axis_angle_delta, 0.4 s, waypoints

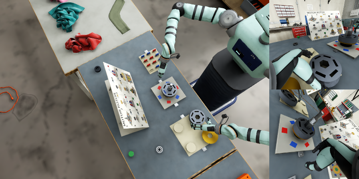R 539 -219 82, 3 -7 -100, 77 64 -3, 22, tips 12 15 104, 12 63 106, 5 36 62. L 498 178 48, -11 -63 -77, -98 17 0, 81, tips 13 19 99, 18 -98 99, 3 -98 100. Base. Camera 930 186 1279, -14 -31 -94, -86 50 -4

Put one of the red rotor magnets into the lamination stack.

right position: -5.1 -5.4 -2.0; rotation: -0.05 -0.06 -1.00 26.0; gripper: 2.2; thumb: 0.0 -0.1 0.0; index: 0.0 0.0 0.0; middle: 0.0 0.0 0.0
left position: 0.0 0.0 0.0; thumb: 0.0 0.0 -0.1; index: 0.0 0.0 -0.1; middle: 0.0 0.0 0.0
base: 0.0 0.0 0.0
